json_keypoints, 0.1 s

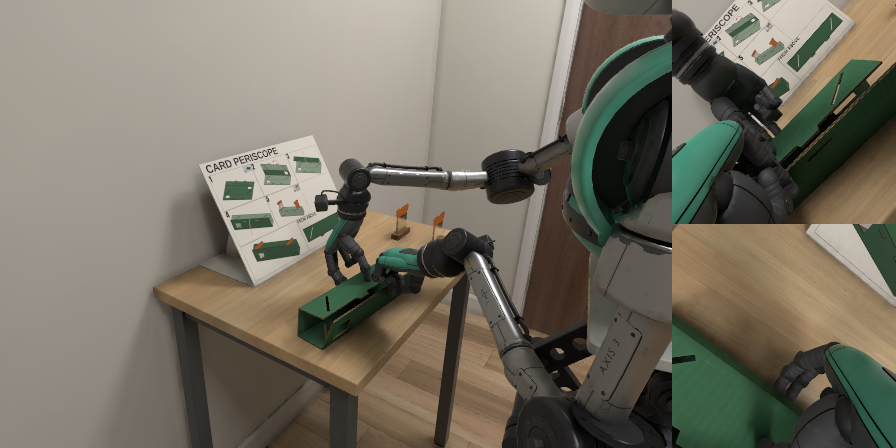R 478 -100 61, -54 11 -83, 82 -15 -55, 47, tips 16 15 124, 24 77 125, 6 77 125, -10 40 67, -19 35 61. L 393 -82 64, 32 -4 -95, -87 37 -31, 0, tips 21 -44 80, 18 -45 123, 6 -43 75, -9 -40 66, -20 -34 60. Base. Camera 126 661 530, 43 -82 -38, -88 -47 1
{"right": {"points": [543.1, -112.8, 161.2, 450.1, -94.9, 80.0, 505.4, -104.9, 42.6], "thumb": [15.7, 14.9, 124.3], "index": [23.7, 77.2, 125.2], "middle": [6.3, 77.5, 125.2], "ring": [-9.8, 40.1, 66.5], "little": [-19.4, 35.0, 60.6]}, "left": {"points": [354.3, -77.5, 178.1, 383.9, -78.2, 61.4, 401.4, -85.7, 67.6], "thumb": [20.8, -44.0, 80.2], "index": [17.7, -44.9, 123.4], "middle": [6.4, -43.4, 74.8], "ring": [-9.5, -40.3, 66.3], "little": [-20.2, -34.4, 60.5]}, "base": [0.0, 0.0, 0.000]}

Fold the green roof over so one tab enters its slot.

{"right": {"points": [543.5, -113.2, 159.2, 451.5, -95.7, 77.2, 505.9, -105.5, 40.8], "thumb": [15.2, 16.2, 125.0], "index": [23.6, 76.9, 125.8], "middle": [6.3, 76.8, 125.6], "ring": [-9.9, 40.2, 66.6], "little": [-18.9, 35.0, 60.4]}, "left": {"points": [355.1, -77.5, 176.6, 384.5, -78.1, 59.9, 402.0, -85.6, 66.0], "thumb": [21.5, -44.1, 80.8], "index": [16.8, -47.9, 124.9], "middle": [6.2, -43.7, 75.2], "ring": [-10.0, -40.4, 66.4], "little": [-20.1, -34.3, 60.5]}, "base": [0.2, 0.0, 0.000]}
